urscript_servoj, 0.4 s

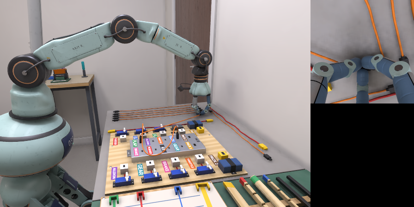R joints -3 56 54 0 62 -35, 648 31 17, 0 0 -100, 79 61 0, 5, tips 0 -9 145, 9 2 144, -11 7 145. Torso joints 270. Base. Camera 302 -831 367, 15 94 -31, 98 -17 -4
servoj([-0.0443, 0.9727, 0.9392, -0.0030, 1.0890, -0.6138])
rq_move(247)
set_thumb([0.000, -0.009, 0.145])
set_index([0.009, 0.002, 0.144])
set_middle([-0.011, 0.007, 0.145])
set_torso([0.270])
set_base([0.000, 0.000, 0.0000])

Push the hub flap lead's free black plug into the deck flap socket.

servoj([-0.0360, 0.9869, 0.9120, -0.0018, 1.1033, -0.8356])
rq_move(255)
set_thumb([0.000, -0.001, 0.141])
set_index([-0.001, -0.001, 0.139])
set_middle([0.001, 0.000, 0.139])
